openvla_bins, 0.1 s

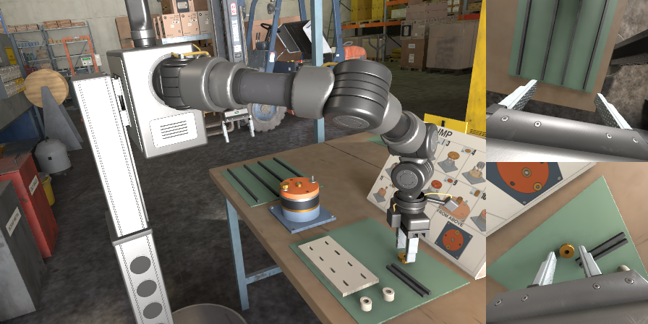R 401 217 814, 11 92 37, -3 37 -93, 44. L -14 -111 1453, 20 97 14, -92 23 -30, 110. Base. Camera 575, -11 -92 -37

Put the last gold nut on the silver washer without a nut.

128 130 129 128 127 128 102 128 128 128 128 128 128 255 128 128 128
